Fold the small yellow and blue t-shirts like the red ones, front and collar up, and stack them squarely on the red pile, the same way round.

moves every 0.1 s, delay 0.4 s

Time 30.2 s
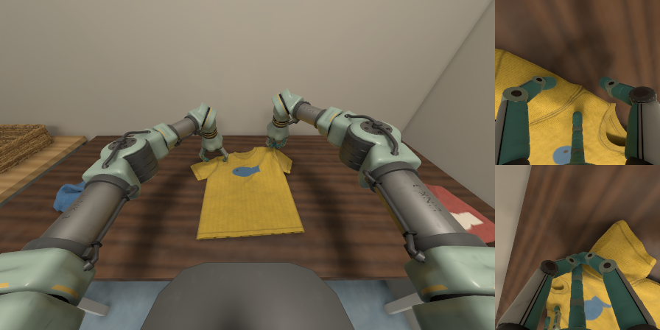C541 R531606407500592538500538408000t500498646i506505648m492503648e564550322 L463620405500595531500469595074t500545647i539477647m461477647e434560322 E500540

hold
L500500498t500495500i496502500m504503500
L501500497
Lt500495500i496503500m504502500
L501500497t500495500i496502500m505502500
L501500497t500495500i496502500m505502500
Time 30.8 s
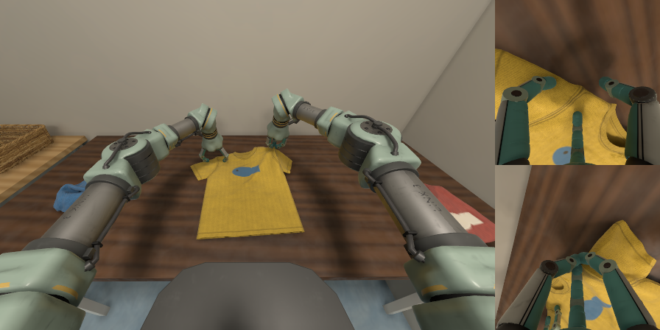C541 R531606407500592538500538408000t500498646i506505648m492503648e564550322 L463620405500595531500469595074t500545647i539477647m461478647e434561322 E500540

Lt500495500i495502500m505502500
L501500497t500494500i495502500m505502500
L501500497t500494500i495502500m505502500
Lt500494500i496502500m505502500
